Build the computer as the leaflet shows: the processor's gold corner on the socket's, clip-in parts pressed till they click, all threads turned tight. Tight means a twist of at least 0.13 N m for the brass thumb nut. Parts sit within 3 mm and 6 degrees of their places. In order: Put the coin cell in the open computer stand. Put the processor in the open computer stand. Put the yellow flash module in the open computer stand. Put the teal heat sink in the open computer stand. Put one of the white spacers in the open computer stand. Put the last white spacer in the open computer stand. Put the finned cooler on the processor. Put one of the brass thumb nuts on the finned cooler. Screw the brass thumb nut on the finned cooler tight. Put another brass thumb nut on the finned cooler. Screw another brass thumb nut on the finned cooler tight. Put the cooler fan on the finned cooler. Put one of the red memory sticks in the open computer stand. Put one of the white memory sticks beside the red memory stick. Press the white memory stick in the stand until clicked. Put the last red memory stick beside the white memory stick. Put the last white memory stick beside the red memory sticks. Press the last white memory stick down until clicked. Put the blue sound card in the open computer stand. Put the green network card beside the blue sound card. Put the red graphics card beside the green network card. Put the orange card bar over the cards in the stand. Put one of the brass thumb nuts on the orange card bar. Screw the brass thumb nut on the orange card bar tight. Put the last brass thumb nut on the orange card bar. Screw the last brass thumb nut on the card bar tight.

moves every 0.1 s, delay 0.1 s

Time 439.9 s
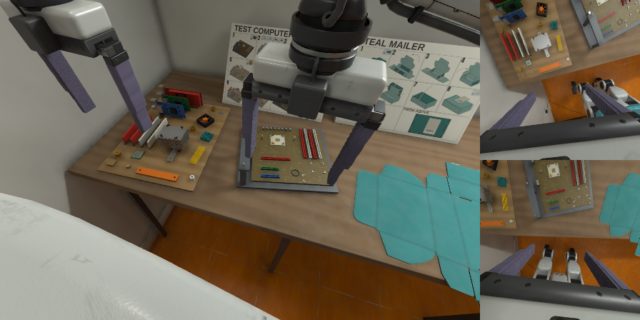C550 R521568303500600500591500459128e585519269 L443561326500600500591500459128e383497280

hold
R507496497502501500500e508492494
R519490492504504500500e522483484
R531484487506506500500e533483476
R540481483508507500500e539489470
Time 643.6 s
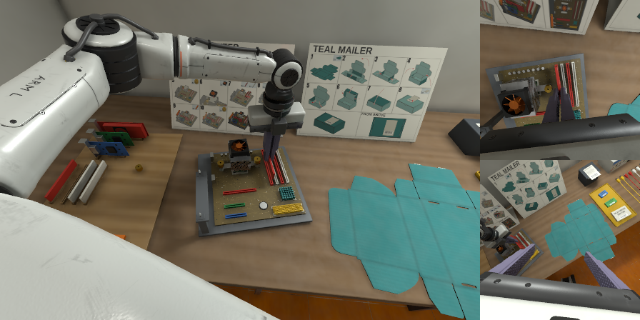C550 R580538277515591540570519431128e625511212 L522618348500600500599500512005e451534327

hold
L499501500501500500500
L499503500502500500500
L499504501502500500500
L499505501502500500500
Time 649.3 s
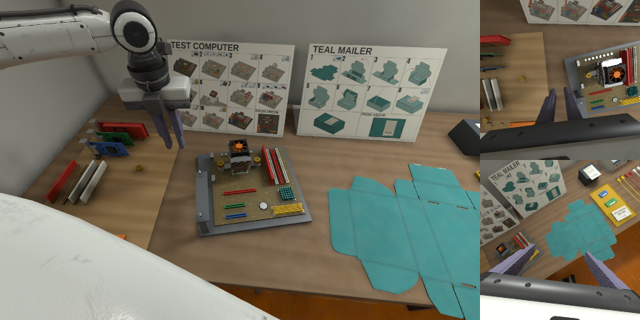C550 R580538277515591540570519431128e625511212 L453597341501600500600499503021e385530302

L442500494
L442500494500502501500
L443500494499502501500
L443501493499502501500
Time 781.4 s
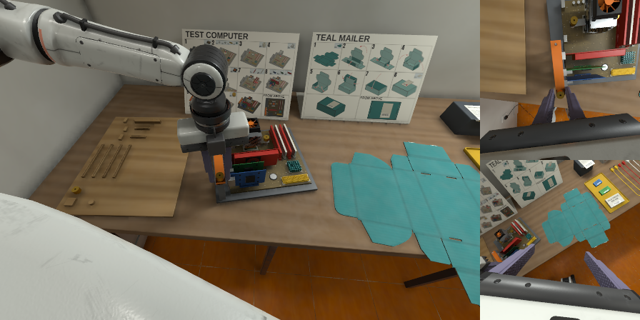C550 R580538277515591540570519431128e625511212 L488605323500600500596500529028e414521321

L500500500500493500500
L500500500
hold
L500500500500500500494
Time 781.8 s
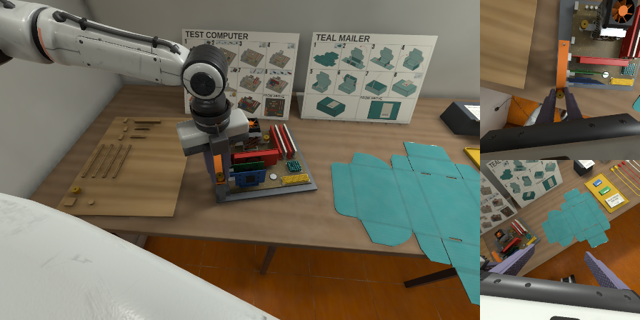C550 R580538277515591540570519431128e625511212 L488606322500600500594500535022e414521321

hold
L500500500500500500494
hold
L500500500500513500500
L500500500500535500500
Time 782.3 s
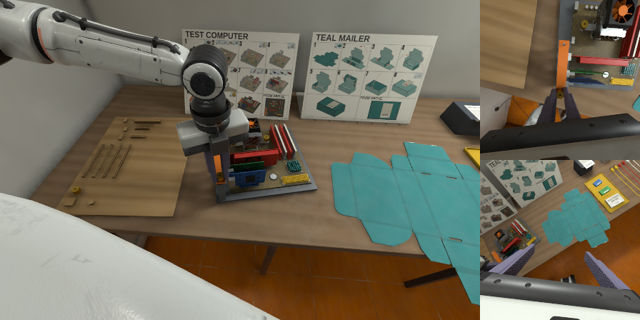C550 R580538277515591540570519431128e625511212 L488606322500600500596500528018e414521321

L500500500500550500500e499500500
L500500500500555500500
L500500500500556500500
L500500500500556500500
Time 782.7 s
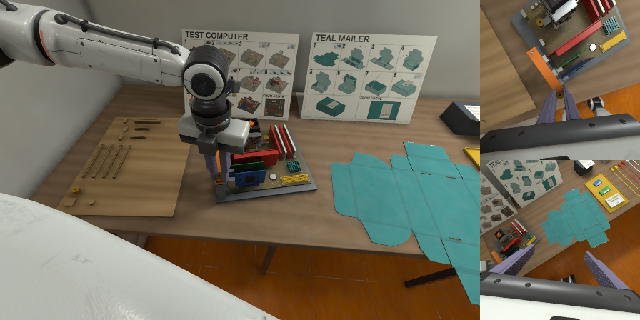C550 R580538277515591540570519431128e625511212 L488606322500600500587500451018e414523321

L500500500500556500500e500500500
L499500500500556500500
L499500500500556500500
L499500500500556500500e499501500
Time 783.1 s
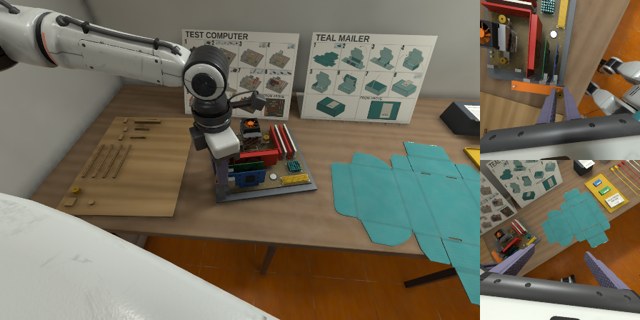C550 R580538277515591540570519431128e625511212 L488606322500600500522500403018e414524321

L498500500500556500500
L498500500500556500500
L498500501501556500500e498500499
L498500501501556500500
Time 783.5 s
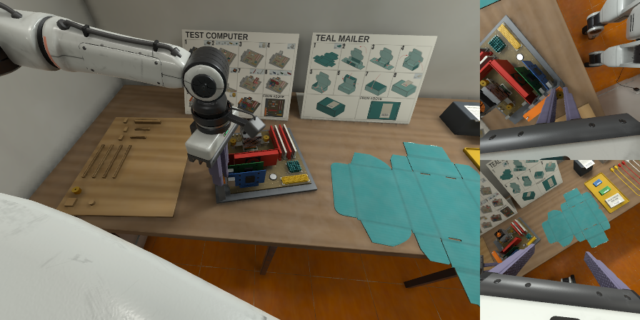C550 R580538277515591540570519431128e625511212 L488606322500600500451500413018e414524321

L498500501501556500500
L498500502501556500500e500502500
L498500502501556500500
L498500502501556500500
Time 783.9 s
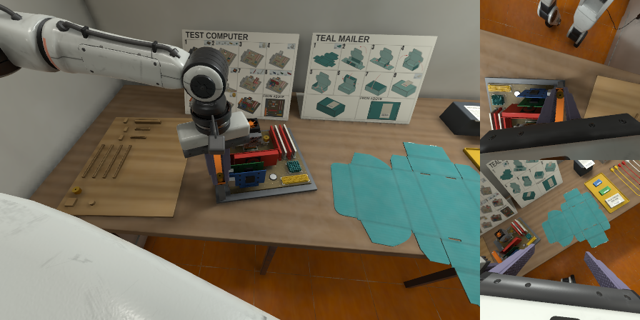C550 R580539277515591540570519431128e625511212 L488606321500600499401500489018e414525321

L499500502501556500500e498498499
L499500503501556500500
L499500502501544500500
L500500502500522500500
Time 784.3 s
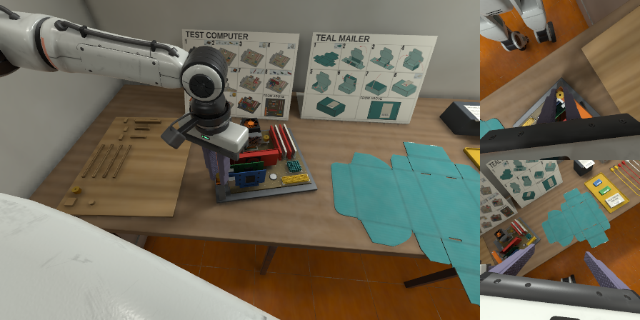C550 R580538277515591540570519431128e625511212 L487606322500600500420500560018e413525321

hold
hold
L500500501501501500510
hold
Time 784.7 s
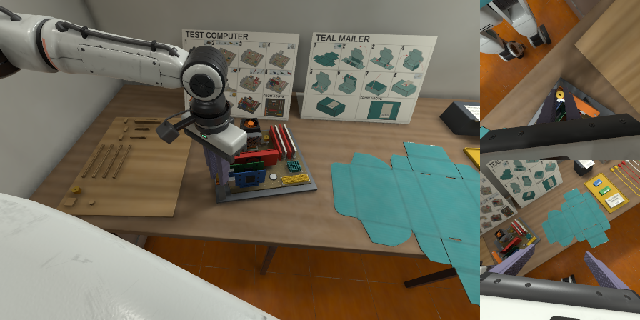C550 R580538277515591540570519431128e625511212 L487606322500600499423500564018e413525321

hold
hold
L499497500500500500500
L498485500500498500500
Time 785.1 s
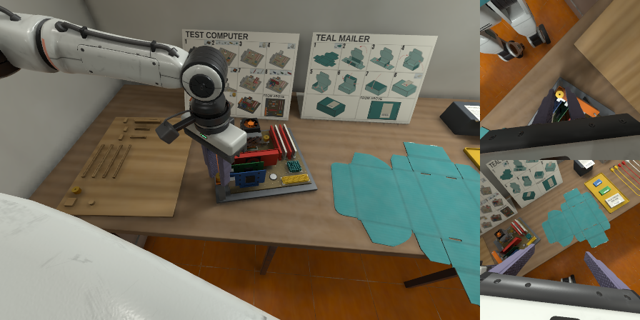C550 R580538277515591540570519431128e625511212 L487605322500600500424500565028e413525321

L495473500500495500503
L486474501500486500500
L474483501500475500500e474494486
L464495501500465500500e466500481
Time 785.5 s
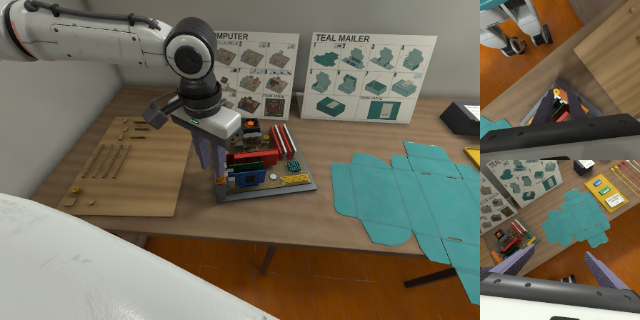C550 R580538277515591540570519431128e625511212 L481596322500600500412500547031e406522317

L459504502500459500500e462507477
L456508502499456500500e460513473
L454509502499455500500e463514470
L453509502500454501500
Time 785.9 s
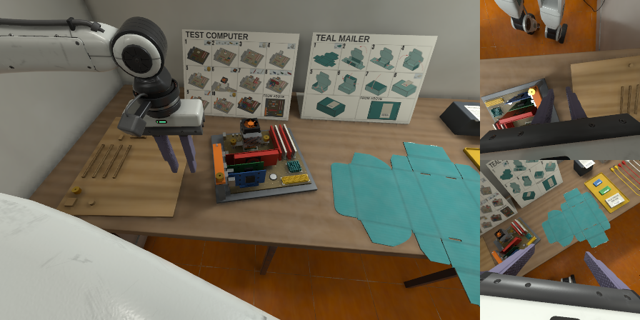C550 R580538277515591540570519431128e625511212 L462598323501600500401501484031e389527305

L454509502500454501500
L454509502500455501500
L454509502500455501500
L454509502500454500500
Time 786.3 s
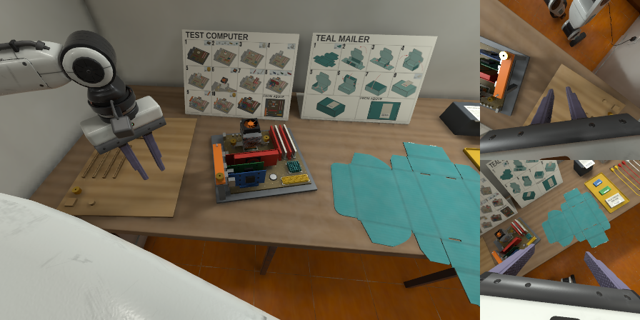C550 R580538277515591540570519431128e625511212 L442602324500600500434501425031e375534289

L454509502500454500500
L454509503500455501500e486515464
L454509503499455501500e489515467
L454509502499454500500
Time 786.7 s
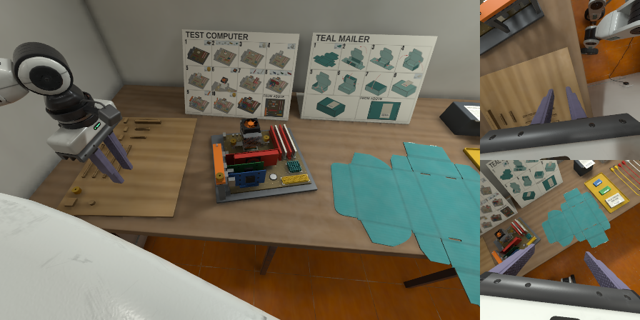C550 R580538277515591540570519431128e625511212 L422606325501600500498500400031e368541273

L454509502500454501500
L454509502500455501500
L454508503500455501500e497508477
L454509502500455501500e499510481
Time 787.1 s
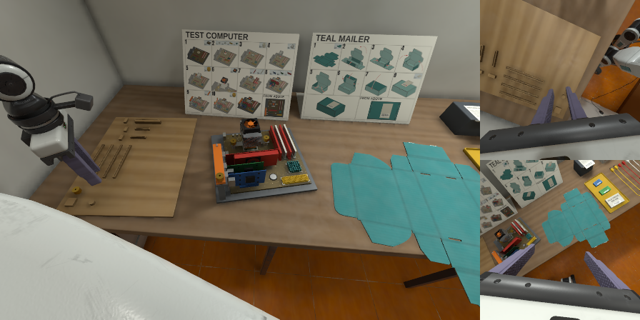C550 R580538277515591540570519431128e625511212 L404610326501600500555500417031e366543263

L456510502500456500500e499507483
L461512502500461500500e499504486
L468514502500468501500e500503493
L479519501500479501500e500501496
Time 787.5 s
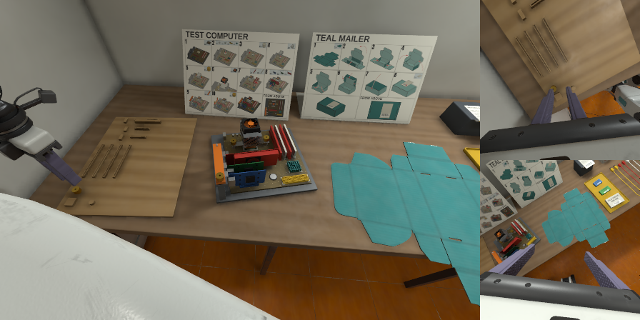C550 R580538277515591540570519431128e625511212 L385615327501600500595499469031e366547255

L488522501500488501500e500501498
L494515500500495501500
hold
hold
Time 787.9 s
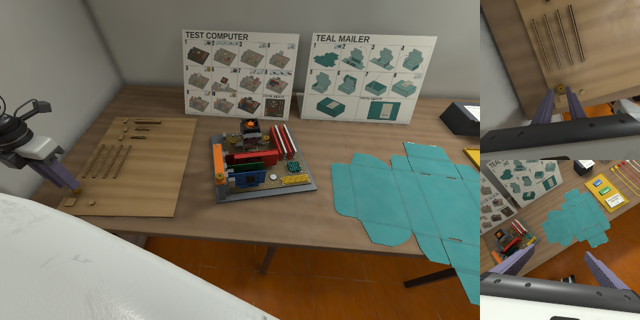C550 R580538277515591540570519431128e625511212 L381622327500600500598500480031e366547255

L501500500
L501502500
L502509501
L503517502501501500500
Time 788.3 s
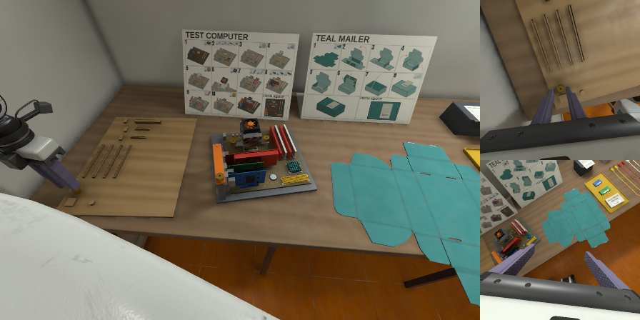C550 R580538277515591540570519431128e625511212 L382622328500600500598500480031e366547255

L502519502
L501517501
L500510500
L500503500
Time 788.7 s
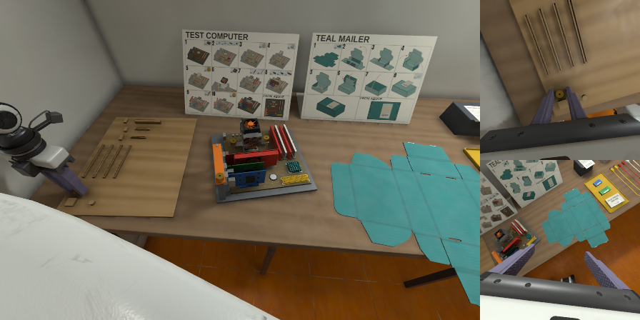C550 R580538277515591540570519431128e625511212 L382630328500600500598500479031e366547256

hold
L500500500500500500494
L500500500
hold
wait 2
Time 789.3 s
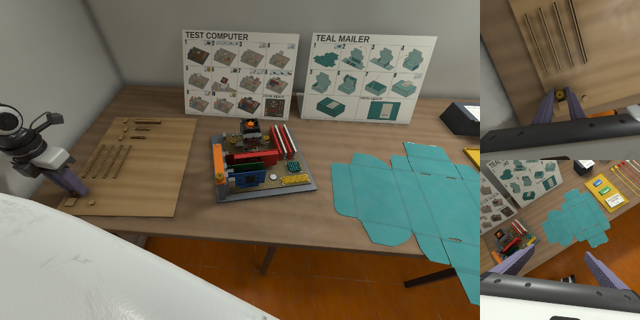C550 R580538277515591540570519431128e625511212 L382630328500600501598500479025e366547256

L500500500500500500494
hold
L500500500500500500494
hold
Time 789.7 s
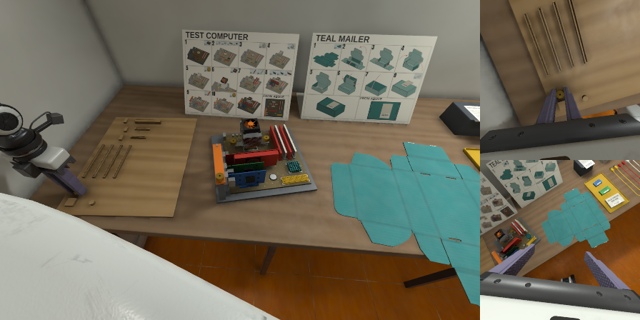C550 R580538277515591540570519431128e625511212 L382630328500600501598500479019e366547256

L500500500500500500494
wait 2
L500498500
L500487500
L500478499e500503495
L500483499
